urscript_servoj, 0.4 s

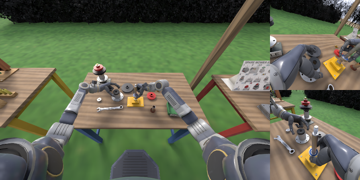R joints 30 42 -61 79 61 -59 11, 538 -4 902, -22 48 -85, 91 43 0, 21, tips 14 20 124, 14 68 125, 7 45 63, -10 43 56, -22 42 51. L joints 41 44 -52 51 97 -65 -18, 586 158 886, -22 -79 -57, -96 27 0, 81, tips 15 1 124, 24 -94 125, 6 -95 125, -10 -41 66, -22 -39 59. Torso joints 616. Base. Head 0 50. Camera 111 1 1473, 64 0 -77, 0 -100 0
servoj([0.5295, 0.7247, -1.0708, 1.3742, 1.0721, -1.0215, 0.1898]) # right
rq_move(198) # right
set_thumb([0.014, 0.020, 0.124]) # right
set_index([0.014, 0.068, 0.125]) # right
set_middle([0.007, 0.045, 0.063]) # right
set_ring([-0.010, 0.043, 0.056]) # right
set_little([-0.022, 0.042, 0.051]) # right
servoj([0.7177, 0.7726, -0.9060, 0.8874, 1.6901, -1.1419, -0.3164]) # left
rq_move(41) # left
set_thumb([0.015, 0.001, 0.124]) # left
set_index([0.024, -0.094, 0.125]) # left
set_middle([0.006, -0.095, 0.125]) # left
set_ring([-0.010, -0.041, 0.066]) # left
set_little([-0.022, -0.039, 0.059]) # left
set_torso([0.616])
set_base([0.000, 0.000, 0.0000])
set_head([0.0016, 0.8737])

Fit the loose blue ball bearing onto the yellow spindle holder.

servoj([0.5277, 0.6759, -1.0873, 1.3028, 1.0776, -0.9513, 0.1073]) # right
rq_move(238) # right
set_thumb([0.017, 0.046, 0.117]) # right
set_index([0.018, 0.045, 0.117]) # right
set_middle([0.007, 0.045, 0.062]) # right
set_little([-0.021, 0.042, 0.051]) # right
servoj([0.7176, 0.7725, -0.9059, 0.8864, 1.6904, -1.1420, -0.3176]) # left
rq_move(40) # left
set_thumb([0.015, 0.002, 0.124]) # left
set_middle([0.007, -0.095, 0.126]) # left
set_ring([-0.010, -0.040, 0.065]) # left
set_little([-0.021, -0.040, 0.060]) # left
set_base([0.000, 0.000, 0.0001])
